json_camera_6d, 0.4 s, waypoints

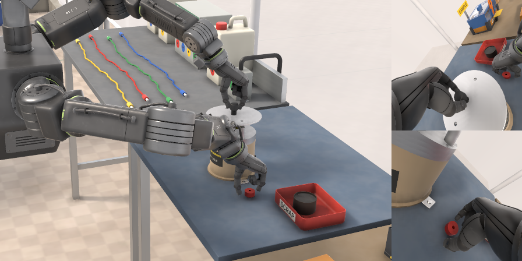R 136 148 1654, -3 91 41, 92 -14 36, 27, tips 13 11 105, 13 66 105, 5 36 62, -8 34 56, -18 33 50. L 101 -67 1716, -2 92 39, -99 -8 12, 8, tips 13 -25 104, 13 -53 105, 6 -38 53, -9 -36 47, -18 -35 43. Base. Camera 836, 2 -91 -41
{"right": {"position": [0.136, 0.148, 1.654], "rotation": [-0.380, -0.392, 0.838, 0.925, -0.136, 0.356], "gripper": 0.027, "thumb": [0.013, 0.011, 0.105], "index": [0.013, 0.066, 0.105], "middle": [0.005, 0.036, 0.062], "ring": [-0.008, 0.034, 0.056], "little": [-0.018, 0.033, 0.050]}, "left": {"position": [0.101, -0.067, 1.716], "rotation": [-0.141, 0.386, -0.912, -0.990, -0.077, 0.120], "gripper": 0.008, "thumb": [0.013, -0.025, 0.104], "index": [0.013, -0.053, 0.105], "middle": [0.006, -0.038, 0.053], "ring": [-0.009, -0.036, 0.047], "little": [-0.018, -0.035, 0.043]}, "base": [0.000, 0.000, 0.000]}

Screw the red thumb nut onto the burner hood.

{"right": {"position": [0.136, 0.153, 1.656], "rotation": [-0.380, -0.394, 0.837, 0.925, -0.139, 0.354], "gripper": 0.025, "thumb": [0.013, 0.013, 0.105], "index": [0.013, 0.065, 0.105], "middle": [0.005, 0.036, 0.062], "ring": [-0.008, 0.033, 0.056], "little": [-0.018, 0.032, 0.048]}, "left": {"position": [0.102, -0.066, 1.717], "rotation": [-0.140, 0.386, -0.912, -0.990, -0.077, 0.119], "gripper": 0.000, "thumb": [0.014, -0.040, 0.099], "index": [0.015, -0.038, 0.099], "middle": [0.006, -0.038, 0.053], "ring": [-0.008, -0.035, 0.048], "little": [-0.018, -0.035, 0.043]}, "base": [0.000, 0.000, 0.000]}
